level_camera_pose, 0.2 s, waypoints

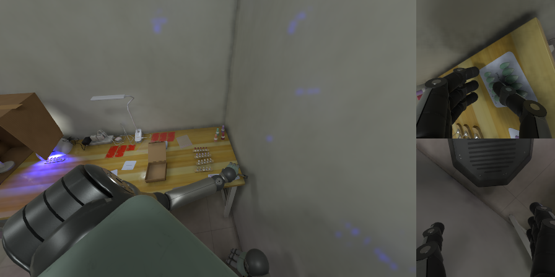R 162 854 49, 0 100 0, -80 0 59, 126, tips 0 -75 145, 23 74 147, 0 74 147, -23 74 147. L 165 793 520, 27 76 59, -31 65 -70, 21, tips 0 20 145, 23 -19 147, 0 -19 147, -23 -19 147. Camera 1574, 0 69 73, 100 0 0
R540714262500600500420500559126t500500500i500500500m500500500r500500500 L541698380527576559469565430021t500500500i500500500m500500500r500500500

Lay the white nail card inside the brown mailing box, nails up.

R541714262 L541699380527576559469565430023
